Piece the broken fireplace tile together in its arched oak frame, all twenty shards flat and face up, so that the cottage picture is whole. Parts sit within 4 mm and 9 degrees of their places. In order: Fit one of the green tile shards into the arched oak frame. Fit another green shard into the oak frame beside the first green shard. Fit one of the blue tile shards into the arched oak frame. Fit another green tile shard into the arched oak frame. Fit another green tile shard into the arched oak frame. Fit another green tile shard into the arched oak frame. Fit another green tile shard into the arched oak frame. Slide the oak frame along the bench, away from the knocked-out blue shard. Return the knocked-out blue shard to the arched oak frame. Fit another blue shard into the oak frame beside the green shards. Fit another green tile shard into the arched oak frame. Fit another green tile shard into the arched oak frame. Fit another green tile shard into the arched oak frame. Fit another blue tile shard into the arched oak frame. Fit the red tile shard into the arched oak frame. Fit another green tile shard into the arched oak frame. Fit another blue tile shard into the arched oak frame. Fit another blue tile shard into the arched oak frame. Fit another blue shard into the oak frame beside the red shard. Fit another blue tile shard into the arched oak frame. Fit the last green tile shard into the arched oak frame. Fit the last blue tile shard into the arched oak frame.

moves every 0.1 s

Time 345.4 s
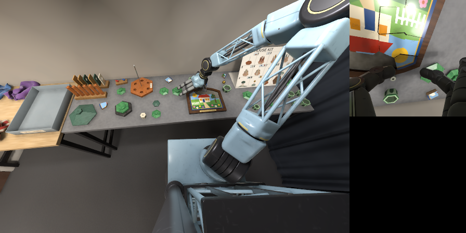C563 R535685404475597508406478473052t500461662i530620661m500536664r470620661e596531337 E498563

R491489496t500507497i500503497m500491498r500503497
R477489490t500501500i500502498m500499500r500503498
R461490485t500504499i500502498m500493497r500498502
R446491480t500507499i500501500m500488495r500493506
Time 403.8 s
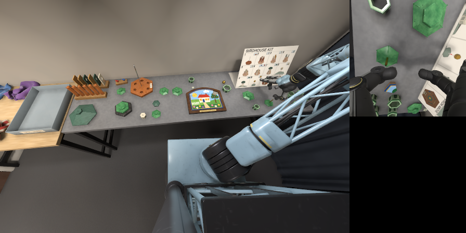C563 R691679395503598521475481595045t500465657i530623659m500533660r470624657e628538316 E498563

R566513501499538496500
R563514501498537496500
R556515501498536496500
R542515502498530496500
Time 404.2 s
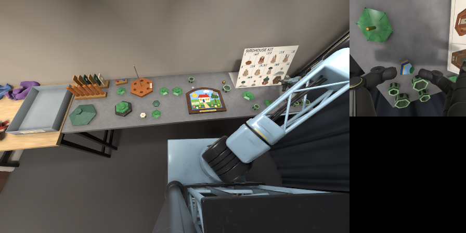C563 R717685395516598513527483595045t500465657i530623659m500533660r470624657e630551329 E498563

R525515502499520496500
R511511501499510497500
R502506500
hold
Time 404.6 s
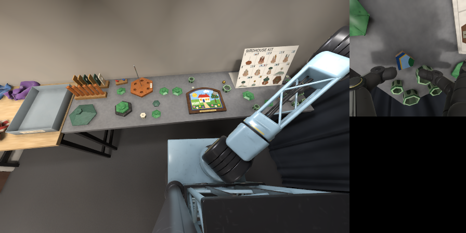C563 R724689395520598509544483588045t500465657i530623659m500533660r470624657e630558336 E498563

R499500500500500499500
hold
R499503500
R498510501
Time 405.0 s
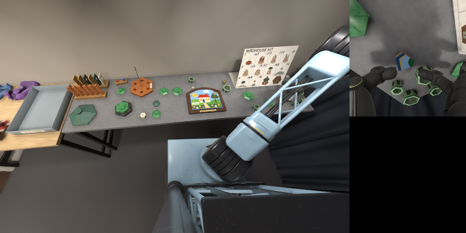C563 R724690395521597509544483588045t500465657i530623659m500533660r470624657e630557336 E498563

R498515501
R499515500
R500513499
R500509500
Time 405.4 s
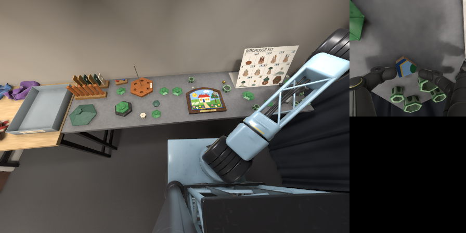C563 R723696395521597509544483588045t500465657i530623659m500533660r470624657e631560338 E498563

R500505500
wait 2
R500500500
hold
Rt500501501i500502498m500496500
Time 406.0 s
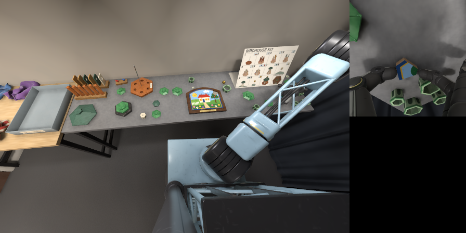C563 R723697395521597509544483588045t500465657i530623659m500533660r470624657e631561338 E498563

Rt500504501m500493500
Rt500508500m500490500
Rt500506500m500495500
Rt500501499m500498498r500500501
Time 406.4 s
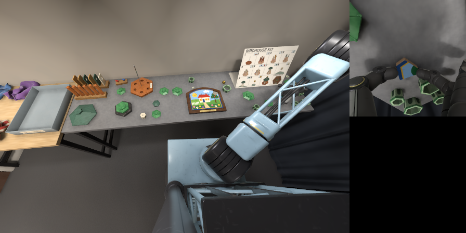C563 R723697395521597509544483588037t500468659i530622660m500529661r470624657e631561338 E498563

Rt500503498i500499500m500494497r500496504
R500500500i500495504r500493506
R499497500i500494505r500493506
R499493500i500496503r500492506
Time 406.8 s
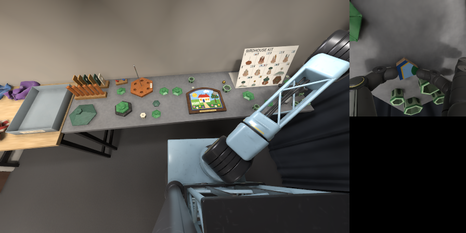C563 R723697395521597509544483588037t500468658i530615666m500528660r470619662e631561338 E498563

R500489500i500498502r500492506
R501487500i500498502r500492506
R500486500r500492505
R500489500i500498501r500493504
